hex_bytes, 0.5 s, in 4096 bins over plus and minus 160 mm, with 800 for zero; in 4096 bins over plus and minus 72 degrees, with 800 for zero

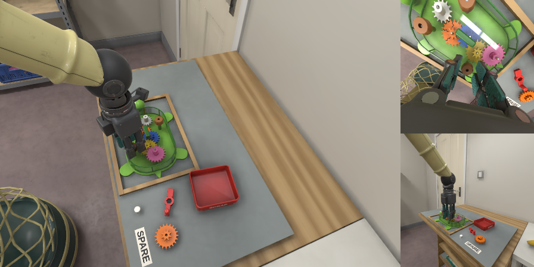R -147 514 328, 1 100 1, 65 0 -76, 32. Camera 594, 5 81 58, 100 -6 0

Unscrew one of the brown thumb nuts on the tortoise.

8017F9801801802804FF0
